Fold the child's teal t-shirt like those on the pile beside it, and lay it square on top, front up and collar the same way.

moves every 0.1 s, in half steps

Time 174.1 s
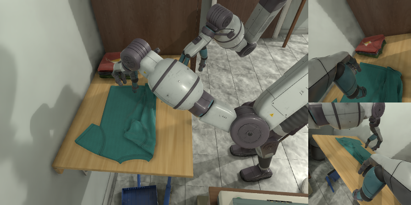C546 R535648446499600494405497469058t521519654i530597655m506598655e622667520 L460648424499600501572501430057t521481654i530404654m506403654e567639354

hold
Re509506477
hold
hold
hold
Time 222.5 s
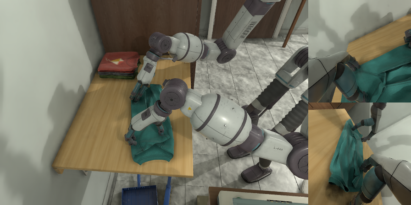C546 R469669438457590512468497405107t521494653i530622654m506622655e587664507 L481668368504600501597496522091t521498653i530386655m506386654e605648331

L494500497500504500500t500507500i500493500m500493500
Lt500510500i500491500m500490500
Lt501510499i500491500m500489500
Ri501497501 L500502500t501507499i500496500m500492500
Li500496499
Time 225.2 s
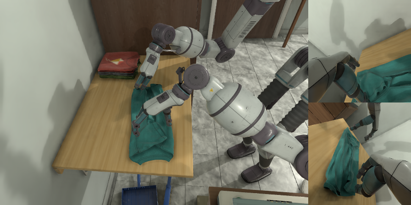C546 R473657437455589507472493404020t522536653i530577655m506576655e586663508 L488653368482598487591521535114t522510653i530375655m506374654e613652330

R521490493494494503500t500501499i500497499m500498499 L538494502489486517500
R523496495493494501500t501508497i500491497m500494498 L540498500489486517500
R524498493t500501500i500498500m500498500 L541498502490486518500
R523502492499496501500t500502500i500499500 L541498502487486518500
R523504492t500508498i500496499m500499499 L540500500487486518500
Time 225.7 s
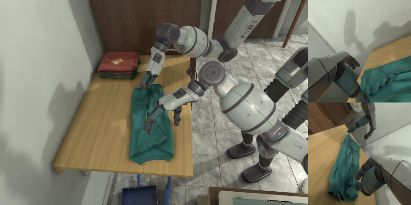C546 R479656435453588501476489404008t522543653i530571654m506572654e590664510 L497651368469592475582539542114t522510653i530375655m506374654e623656331

R521508493501498499500t499498500i500501500m500501500 L540502500489488517500
R520510492501498499500t500498501m501500500 L538502499489488517500e538510502
R517512492t500502500i500499500m500498500 L537502500489486517500e534508503
R517514494503498500500t501512497i500493498m500495499 L535502502489486517500e531510506
R516518496t501513496i500492497m500496498 L534502503490488515500
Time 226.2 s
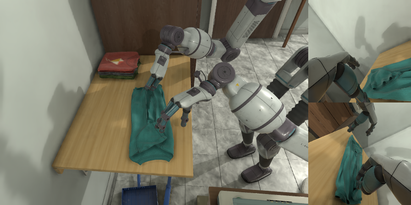C546 R484658433453588502478490403000t522548651i530568653m506570653e594665510 L507650368459583463570555546114t522510653i530375655m506374654e632659332

R513518496501498499500t500495502i500504502m500502501 L533502502490488515500
R509516497t499492503i500506502m500504502 L531502500490488515500
R506516497m500504502 L528504500490488515500
R504518499t500497501e516504496 L527504502490488515500
R503518500e514504494 L525502500491488514500
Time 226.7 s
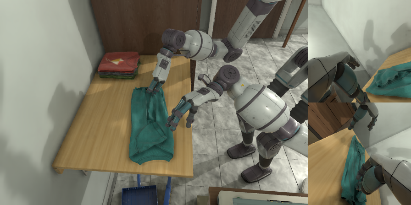C546 R486663432454589502479491403008t521544653i530572655m506572655e597666511 L515650368452573451555569548114t522510653i530375655m506374654e640662334

R501518501 L525502500493490513500
R500518500 L523502500491490511500
R500516500 L520502500491490511500
R499514501 L518502502493492510500e508502503
R499512501 L517500500494494511500e506502500
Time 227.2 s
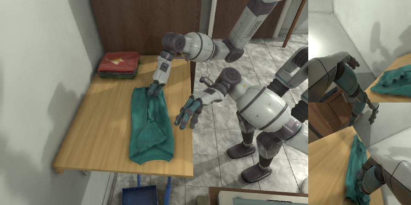C546 R486667432454589502478491403008t521544653i530572655m506572655e600666511 L520650368449564443544577547114t522510653i530375655m506374654e644663336

R499510501 L514500500494494508500e507502501
R500508500 L508502500e504502504
L503500500499498501500
hold
hold
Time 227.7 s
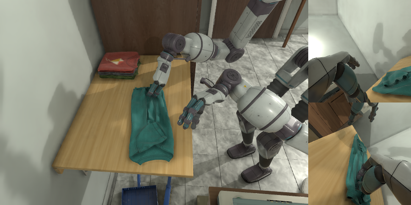C546 R486668432454589502479491403008t521544653i530572654m506572655e600666511 L522650368448561440540579546114t522510653i530375655m506374654e645663336

L499500501
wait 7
R499506501
hold
hold
Rt500497500i500503501m500503500
R500506503503502500500t500496500i500504501
R500506506504502499500t500495500
R500506506504502499500t500494500i500507500m500503500
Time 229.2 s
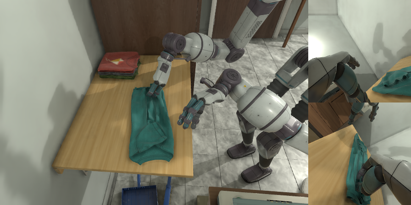C546 R486668433454589503478492403013t521541653i530575655m506575655e600666511 L522650368448561440540579546114t522510653i530375655m506374654e645663337

R500506506504502499500
R500506506504502499500t501493500i500508500m500504500 L499500501
R500504506504502499500t501495500i500506500
R500506508t501492500i500508500m500505500
R500506508503500500500
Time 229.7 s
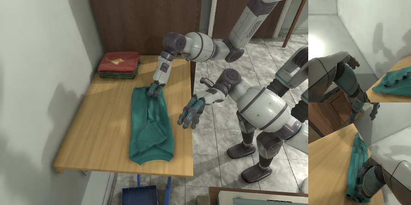C546 R486668435455589506477494403026t521534652i529582654m506581655e600666511 L522650368448561440541579546114t522510653i530375655m506374654e645663337

R501504507503500500500t501491500i500509501m500505500
R500504506t501491500i500508501m500504500
R500506506503502497500t501491500i500509501m500505500
R500506506t501491501i501509501m500505500
R500506506503502500500t501490501i501510501m500504500
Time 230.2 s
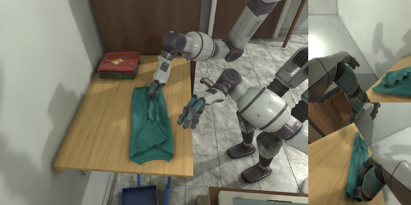C546 R487668436455589507476496403042t521526652i529589654m506588655e600666512 L522650368448561440540579546114t522510653i530375655m506374654e645663337

R500506508t501489501i501511500m500505500
R501508507t501490501i501510500
R501508507501500499500t501491500i501510500m500504500
R500506506i501508500m500504500
R500506506t500494500i501510500m500505500
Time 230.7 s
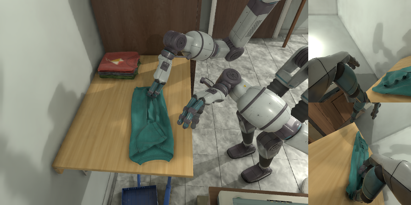C546 R487668438455589508476496403060t522516653i530598654m506594655e601666513 L522650368448561440541579546114t522510653i530375655m506374654e645663337

R500506506
R501506507501502499500t500494500i501509500m500505499
R501506507t500495500m500503500
R503506506504500499500t499493500i500509501m500505500
R500506506
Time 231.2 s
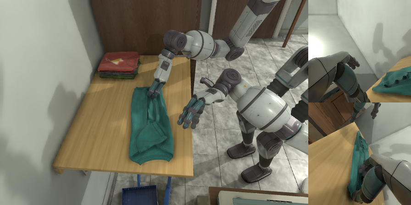C546 R488668439455589509475497403068t522514653i529604654m506601655e601666514 L522650368448561440540579546114t522510653i530375655m506374654e645663337

R500506506t499491500i501509501m500504500
R501508507t499490500m500503500
R501508507t499489500i501508500m500504500
R501506507t499496500i501507499m500504500
Rt500503500i502504499
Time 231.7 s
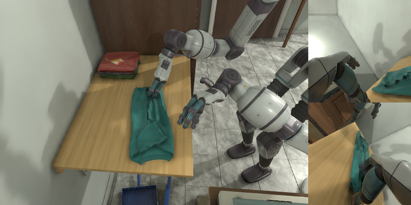C546 R488668441455589509475497403085t521504653i529612655m506606654e602665516 L522650368448561440541579546114t522510653i530375655m506374654e645663337

Rt500505500i502502499
Ri502499500
Ri501498500
Ri501497501
R500498500500500500500t500498500i501499501m500503500
R500486497501500499500t500495500i502502501m500506500
R501474493t500491500i502507500m500509500
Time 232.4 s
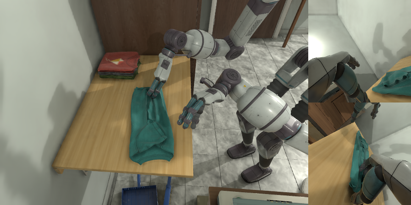C546 R488668441455589509475497403084t521507653i531613655m506610654e601665516 L522650368448561440541579546114t522510653i530375655m506374654e645663337

R502462487t500489500i501510500m500511500
R502458484i499506500
R499454479501498496500i498501500e461498480
R496454473501496493500
R495460463500494492500
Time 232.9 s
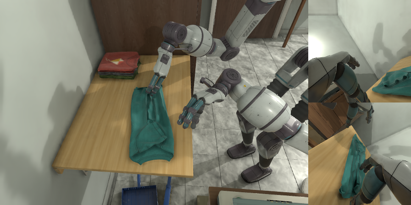C546 R488657436457590509477499403104t521495653i530620655m506620654e592664512 L522650368448561440540579546114t522510653i530375655m506374654e645663337

R496464456499494490500
R496470445499494487500
R495474438500494489500e444492446
R495480426500492489500e447492437
R495484418497492489500
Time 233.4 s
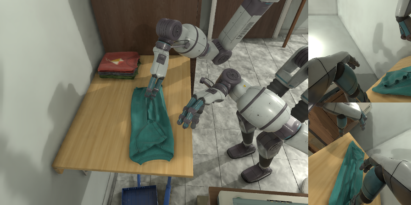C546 R487650422465593507482501402104t521495653i530620655m506620654e579662501 L521650368448561440540579546114t522510653i530375655m506374654e645663337

R494488411497492489500
R494492405499492487500
R494494400499490487500e437474456
R497494397497490486500e437470464
R497496400496490487500e434464475
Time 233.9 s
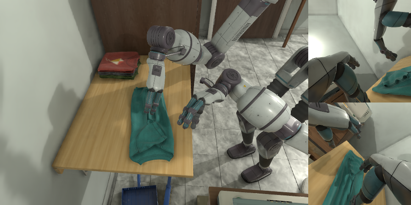C546 R487648398475597504490502401104t521495653i530620655m506620654e564657487 L522650368448561440540579546114t522510653i530375655m506374654e645663337

R499496400493490487500e444468466
R499498402493492487500e441464474
R501500404492492486500e442460478
R498504412493490487500e446458480
R498510418493490487500e454462478
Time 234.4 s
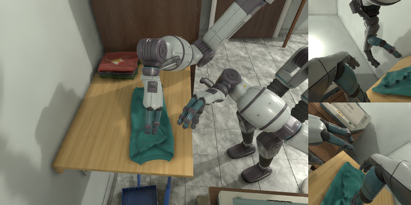C546 R487647373486599499498499400104t521495653i530620655m506620654e549647479 L521650368448561440540579546114t522510653i530375655m506374654e645663337

R499516425493490487500e461468480
R499522434492492486500e465470484
R499528445493492487500e473474490
R499534453492492489500e485484487
R499540462493494490500e487490493 L500500500
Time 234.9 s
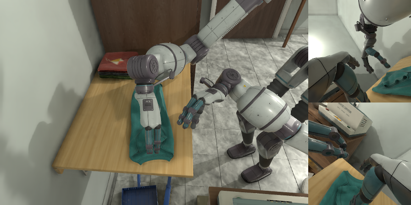C546 R488653357497600495505495400104t521495653i530620655m506620654e540639474 L521650368448561440540579546114t522510653i530375655m506374654e645663337

R499546470496496493500e489490500
R497548480497498497500e494494503
R497548486
R500548489
R500540492
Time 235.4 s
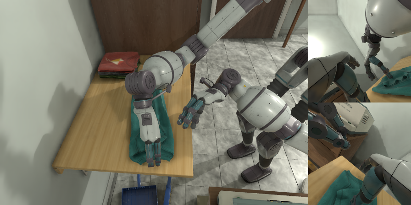C546 R487664352501600493507493400104t521495653i530620655m506620654e540639473 L521650368448561440541579546114t522510653i530375655m506374654e645663337

R499524496
R499510501
hold
Rt500502501
hold
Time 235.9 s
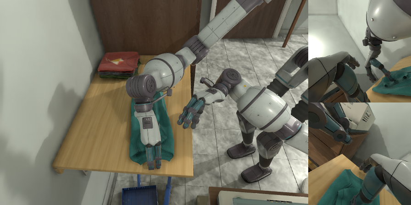C546 R487667351501600494507494400105t521495653i530620655m506620654e540639472 L522650368448561440541579546114t522510653i530375655m506374654e645663337

hold
Rt500502500
R499506501
hold
Rt501502500
hold
R499504496
R497504489
R496504484497502500500t500503501
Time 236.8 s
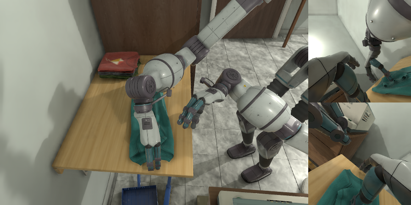C546 R487667349501600494507494400105t522494653i530620655m506620654e540639471 L522650368448561440541579546114t522510653i530375655m506374654e645663337

R494504483
R495506480497504500500
R495504480t499505501
R495504480
R495504480497502500500t500506501
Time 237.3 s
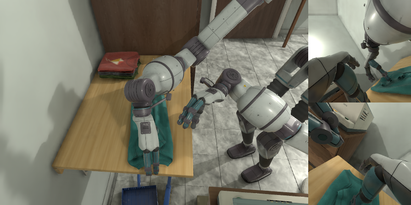C546 R486667345501600493504493400105t521494653i530620655m506620654e539638467 L522650368448561440540579546114t522510653i530375655m506374654e645663337

R495506480
R495504480497504500500
R496506479500502500500t500506501
R495510477506502500500
R495510477511502500500
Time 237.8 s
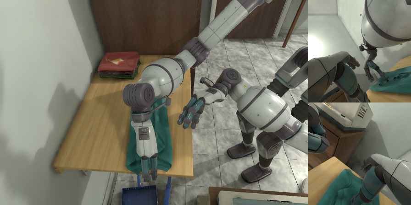C546 R485667341501600496502496400104t522495653i530620655m506620654e538636462 L522650368448561440540579546114t522510653i530375655m506374654e645663337

R493510476514504500500
R493508476514502500500
R495510477514502500500
R495508477513502502500
R496510479513502502500t499503501
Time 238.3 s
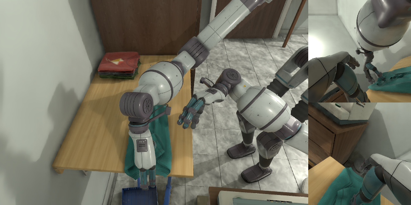C546 R483670335501599511500511401102t522497654i530620655m506620654e535630452 L522650368448561440540579546114t522510653i530375655m506374654e645663337

R495508477514502500500t499502501
R495512477514502500500
R493510479514502500500t500502500
R496512479514502500500
R493510479514504500500
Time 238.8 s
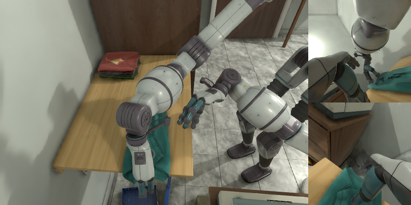C546 R482672330502597524498524403103t521496654i530620655m506620654e534622441 L522650368448561440540579546114t522510653i530375655m506374654e645663337

R495512480514502500500
R496508484511502500500
R497506491
hold
hold
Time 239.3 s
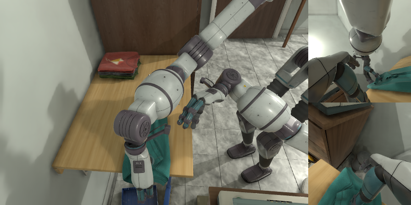C546 R481673328502595531497531405104t521496653i530620655m506620654e534617433 L522650368448561440540579546114t522510653i530375655m506374654e645663337

hold
hold
R500504503501498501500t500503500i500498500m500497500
R500508506506498503500m500499500e491492506
R500510506508498503500t500513501i500492501m500496500e487482501
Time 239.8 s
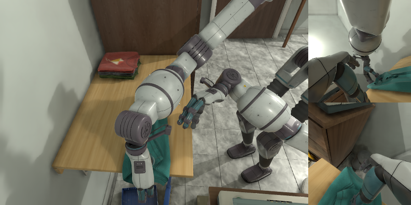C546 R482673329501595532497532405101t521497653i530618655m506619654e533617433 L522650368448561440541579546114t522510653i530375655m506374654e645663337

R499510507511500500500t500503500i500498500m500498500e486476494
R500510506513500499500t500505500i500497500m500495500e492476486
R500512506513500499500t500505501m500498500e493476484
R500508506511500500500t500515501i500493500m500495500e493476484
R500506506510500499500t500503500i500499500m500498500e492478489
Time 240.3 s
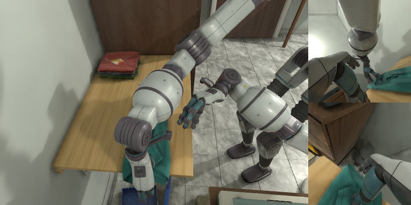C546 R481674330500590544497544410091t521502654i530613655m506614654e531609429 L522650368448561440540579546114t522510653i530375655m506374654e645663337

R501508507510500499500t500498500i500497500m500495500
R500508506510500499500i500497500m500495500e494480486
R500508506513500499500i500497500m500495500e497474483
R499504507513500499500i500497500m500495500e499472479
R501504507513500499500t500499500i500497500m500495500
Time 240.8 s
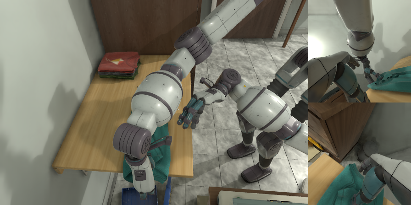C546 R482676333501585553497553415087t521500654i530608655m506607655e530604424 L521650368448561440541579546114t522510653i530375655m506374654e645663337

R500500506510500499500m500495500e502478482
R500500503506500500500i500497500
Rt500499500i500496500
Ri500501500
Rt500508501i500497500m500497500
Rt500500499i501500500m500499500
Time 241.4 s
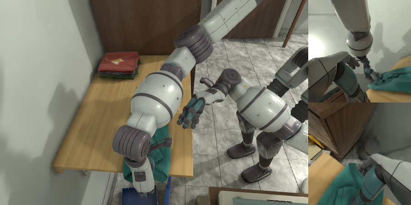C546 R481675334501582557497557418083t521500654i529604655m506602655e530601422 L521650368448561440541579546114t522510653i530375655m506374654e645663337

Rt500502500i500498500
Rt500503500m500501500
Rt500508500
Rt500511500
Rt500506500m500499500
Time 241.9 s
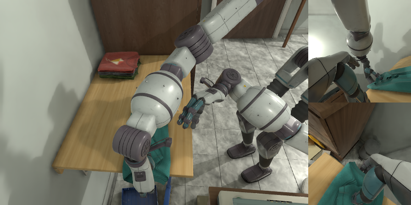C546 R481675334501582557497557418074t521508653i530603655m506602655e530601422 L521650368448561440541579546114t522510653i530375655m506374654e645663337

Rt501509500i500492499m500494499
Rt501518499i500485498m500490498
Rt500502500i500501500m500502500
Rt500503500
hold
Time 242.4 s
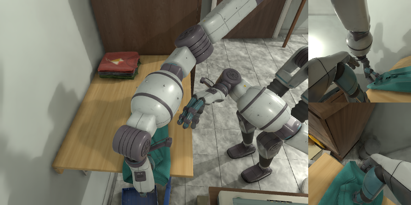C546 R482675333501582557497557418069t521512653i530600655m506601654e530600422 L522650368448561440541579546114t522510653i530375655m506374654e645663337

Rt500503500
hold
Rt500504500
Rt500505500i500497500m500497500
R500504497t500503500i500499500m500499500
Rt501510500i500495500m500497500e496492499
R500504494t500502500i500499500m500499500
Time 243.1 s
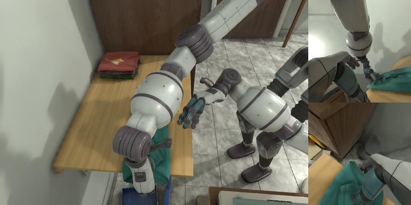C546 R482675333501582558497558418067t521512653i530599655m506600654e530600421 L522650368448561440540579546114t522510653i530375655m506374654e645663337

R499504496t501510500i500495500m500497500e494486497
R500506494t500501500i500499500m499500500e496488496
R499504493t501506500i500497500m500499500e496488496
Rt501510499i500495499m500498499e497492497
R500504494t501513499i500494499m501497499
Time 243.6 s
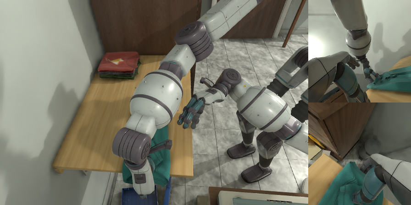C546 R481675332501582558497558419063t521512653i529593654m506597654e529596419 L522650368448561440540579546114t522510653i530375655m506374654e645663337

hold
Rt501510500m500498500
Rt501508500
Rt501506500i500501500
hold
Rt501505500
Ri500501501m500500501
hold
R500506500497500500500t501506500
R499502501490500498500t501511500i500497500m500498500e480502537
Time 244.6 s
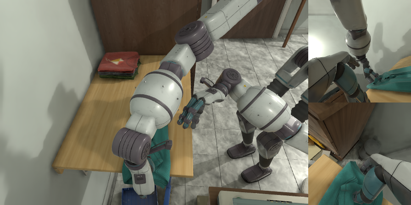C546 R481675332501582558497558418060t521513653i529593655m506595655e529596419 L522650368448561440540579546114t522510653i530375655m506374654e645663337

R499496504482500498500t501514499i500495499m500497499e463502562
R499492507477500500500t502520499i500492498m500495499e455500577
R499494507476500498500t502522498i500491498m500495499e463500576
R500496506476502498500t501520498i500492499m500495500
R501498504475502500500m500496500
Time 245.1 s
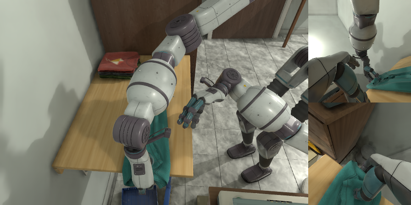C546 R481673332501589546497546411043t522523653i529583653m506590654e521595434 L522650368448561441541579546114t522510653i530375655m506374654e645663337

R501500504475500500500t501512498i500497500m500496500
R500500506475500500500t502510499i500499500
R500500508472500500500t501506500i500503501m500499500
R500500508472500500500t500502501i500507502m500502501
R500500508472500500500t500499501i500508502m500503501e494528571
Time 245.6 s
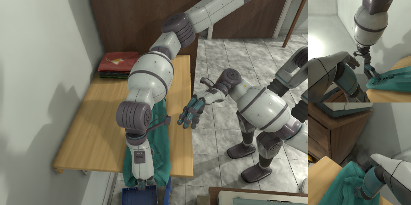C546 R481670333500597525497525403035t521529653i529582654m506586654e517600450 L522650368448561441541579546114t522510653i530375655m506374654e645663337

R500500508472500500500t500500501i500505501m500502501
R500500511469500500500t501501500
R500502511469500500500t501502500i500499500m500498500
R500502514469500500500
R501504513469500500500t501503500i500497500m500498500
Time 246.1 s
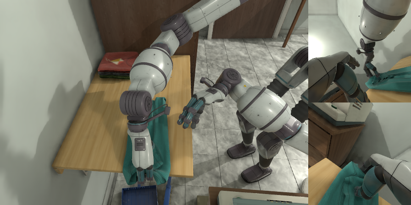C546 R481668334500600501497501400036t521529653i529587655m506586655e517607466 L522650368448561441541579546114t522510653i530375655m506374654e645664337

R500504514470500501500t501503500i500497500
R501506513472500500500t501510498i500492498m500497499
R500506511472500500500t502518496i500487497m500493498
R501506510472500500500t502520495i500487496m500492498
R500504506480500500500t502513497
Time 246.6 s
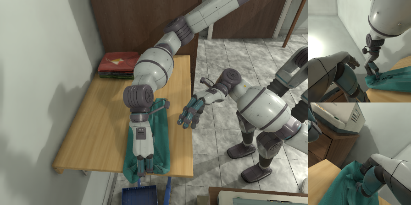C546 R481667336500598478497478402010t522546650i529574652m506580653e521617478 L522650368448562441541579546114t522510653i530375655m506374654e645664337

R500502503t501504499i500497499
Rt500498501i500500501
Rt499495502i500502502m500500501
Rt499493503i500502502
hold
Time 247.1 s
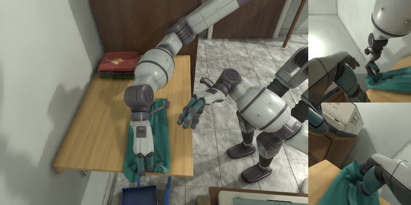C546 R482667336500597475497475403009t522546650i529574653m506578653e522618480 L522650368448561440540579546114t522510653i530375655m506374654e644664337

Rt499494502
hold
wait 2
Rt500503500i500495499m500497500
Rt501512497i500490497m500494499
Rt502519493i500485495m500491498
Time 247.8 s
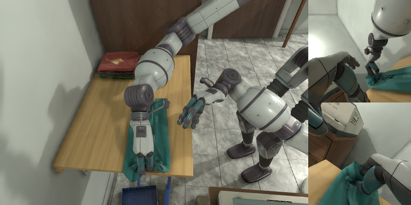C546 R481667336500597475497475403003t522549651i529571653m506574653e522618480 L522650368448561440541579546114t522510653i530375655m506374654e644664337

R500502500t502518493i500487495m500492497
R500494500t502517493i500487495m500494498
R500484503501502501500i500486495e491484506
R499474504504502501500t502517493m501495498
R499468504
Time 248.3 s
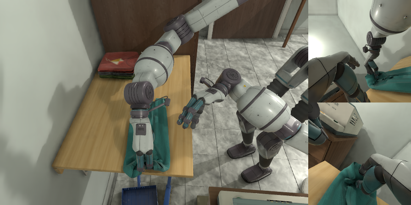C546 R481664337499597476496476403000t523550650i531570653m506570652e521616481 L521650368448561440540579546114t522510653i530375655m506374654e644663337

R501468504504500499500t502518493i499485494
R501464507
R498462510506500500500m500495499
R500464514
R500460517506498500500
